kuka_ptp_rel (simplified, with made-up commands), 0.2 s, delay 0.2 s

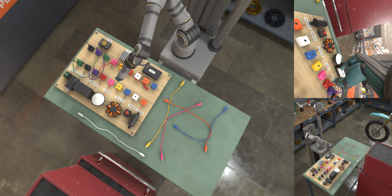R joints 108 47 104 125 89 -50 -152, 444 -195 147, 2 -47 -88, 100 2 2, 16, tips 12 20 104, 13 60 105, 5 37 62. Torso joints 531. Base. Camera 685 124 1159, -20 -12 -97, -53 85 0

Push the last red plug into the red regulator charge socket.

PTP_REL {A1 1.34, A2 2.78, A3 2.71, A4 2.30, A5 4.32, A6 -0.50, A7 4.09}
GRIP(15.9)
